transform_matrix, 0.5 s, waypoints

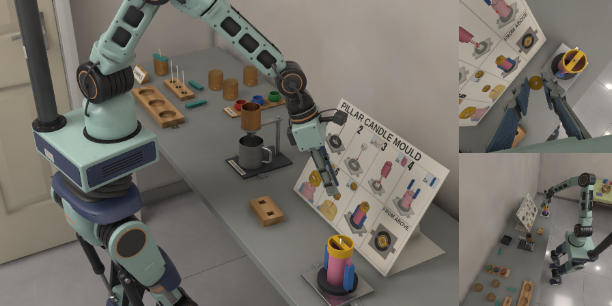R 318 -499 222, 22 -31 -93, -76 -65 4, 25. Base. Camera -647 -1303 1078, 54 66 -53, 77 -64 -2
matrix: 0.614 -0.759 0.215 0.318 -0.695 -0.649 -0.310 -0.499 0.375 0.041 -0.926 0.222; gripper: 0.025
base: 0.000 0.000 0.000

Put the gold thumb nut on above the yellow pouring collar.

matrix: 0.378 -0.904 0.201 0.259 -0.802 -0.428 -0.416 -0.582 0.462 -0.004 -0.887 0.187; gripper: 0.014
